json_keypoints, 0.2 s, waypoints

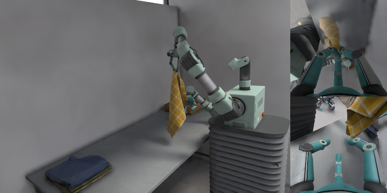R 455 -52 973, -32 85 -42, 93 37 5, 50, tips 0 -33 147, 28 17 147, -28 16 147. L 432 138 1315, 22 -4 -98, 92 36 19, 0, tips 0 7 148, 4 -8 147, -5 -5 147. Base. Camera -322 1380 1492, 63 -74 -24, -77 -63 -8
{"right": {"points": [493.6, -153.5, 1023.2, 423.1, -64.7, 970.7, 487.8, -38.6, 974.5], "thumb": [0.0, -33.0, 146.5], "index": [28.5, 16.7, 146.7], "middle": [-28.5, 16.4, 146.8]}, "left": {"points": [406.4, 143.2, 1432.2, 441.3, 141.7, 1317.0, 423.0, 134.6, 1313.3], "thumb": [0.0, 6.8, 147.7], "index": [4.2, -7.6, 147.3], "middle": [-5.2, -5.4, 147.3]}, "base": [0.0, 0.0, 0.000]}

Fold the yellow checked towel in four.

{"right": {"points": [497.6, -154.2, 1019.1, 426.8, -64.4, 968.7, 491.8, -38.8, 971.3], "thumb": [0.0, -33.4, 146.5], "index": [29.0, 16.9, 146.8], "middle": [-28.7, 17.0, 146.7]}, "left": {"points": [404.2, 142.0, 1432.3, 463.6, 149.7, 1321.9, 394.7, 125.5, 1308.2], "thumb": [0.0, -29.1, 119.3], "index": [-33.4, 19.0, 104.3], "middle": [32.8, 19.3, 104.4]}, "base": [0.0, 0.1, 0.000]}
